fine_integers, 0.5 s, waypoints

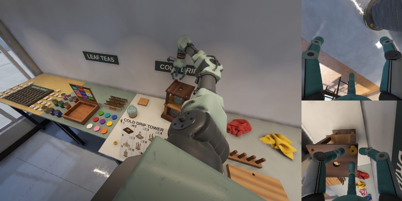R 282 -772 365, 0 1 -100, -53 -85 -1, 42, tips 0 -29 147, 25 14 146, -25 15 146. L 95 538 451, 0 0 -100, 0 -100 0, 142, tips 0 82 147, 71 -41 147, -71 -41 147. Base. Head -57 43. Camera 70 -71 774, 40 -61 -69, -84 -55 0
28236,-77237,36489,-30087,8683,45,4205,0,-2895,14662,2515,1447,14634,-2507,1480,14630,9506,53758,45088,-31399,7,56,14210,0,8200,14657,7107,-4107,14653,-7111,-4100,14653,0,0,0,-9905,7546

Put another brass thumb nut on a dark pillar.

25138,-71034,39366,-29529,-1973,-103,4208,0,-2888,14665,2523,1464,14630,-2574,1496,14635,9433,53801,45075,-31401,7,55,14210,0,8202,14656,7109,-4108,14652,-7113,-4101,14652,15,0,1,-9897,7547
